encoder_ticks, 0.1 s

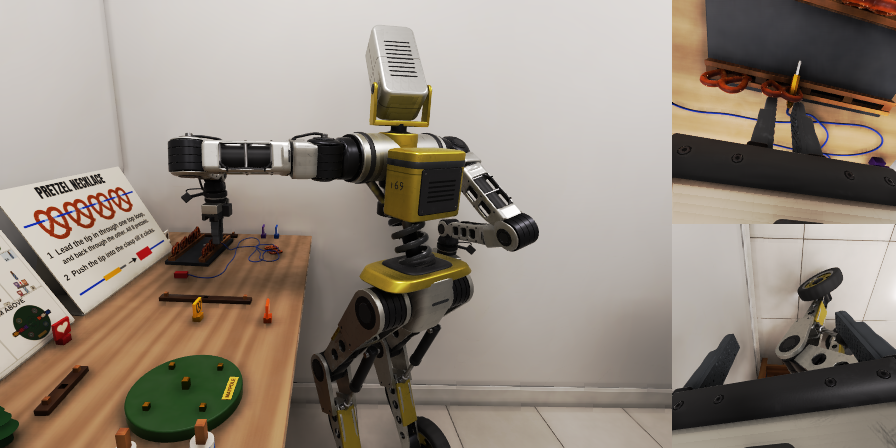R joints -57 0 19 135 15 -80 94, 80 -302 661, 0 -2 -100, -96 30 0, 110. L joints 93 73 -108 102 88 -76 -96, 407 384 836, 0 0 -100, 82 -58 0, 18. Torso joints 363. Base. Camera -709 678 1208, 80 -53 -27, -54 -84 4
1395,2051,2262,3585,2221,1143,3120,110,3109,2884,824,3213,3046,1187,953,18,363,0,0,2048

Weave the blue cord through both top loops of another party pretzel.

1394,2051,2262,3587,2222,1141,3120,110,3160,2888,805,3218,3065,1160,949,18,362,0,0,2048
